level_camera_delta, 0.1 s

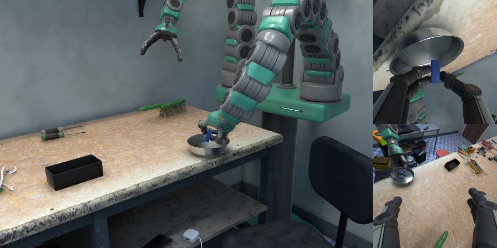R -103 175 1434, -16 69 -71, -97 -24 -1, 126, tips 0 -75 146, 12 74 147, -12 74 147. L 69 418 1175, -30 61 73, -91 -40 -4, 12, tips 0 16 145, 12 -14 146, -12 -13 147. Camera 491, -1 31 95, 100 3 0

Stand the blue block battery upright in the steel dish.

R500500500 L500503499517479473488t500487494i500510496m500511496
